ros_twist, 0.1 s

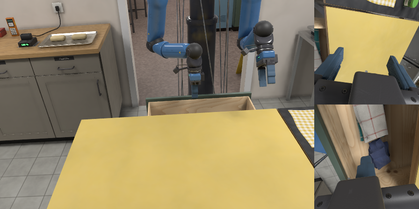R 292 -82 818, 13 0 -99, 99 0 13, 0. L 455 199 959, 58 0 -81, 81 -1 58, 94. Base. Camera 1492 -210 1547, -84 -4 -54, -1 100 -7

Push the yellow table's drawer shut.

right_twist: {linear: {x: -0.100, y: -0.145, z: 0.024}, angular: {x: 0.02, y: -0.11, z: 0.00}}
right_gripper: {position: 0.000}
left_twist: {linear: {x: 0.000, y: 0.000, z: 0.000}, angular: {x: 0.00, y: 0.00, z: 0.00}}
left_gripper: {position: 0.094}
cmd_vel: {linear: {x: 0.000, y: 0.000}, angular: {z: 0.00}}
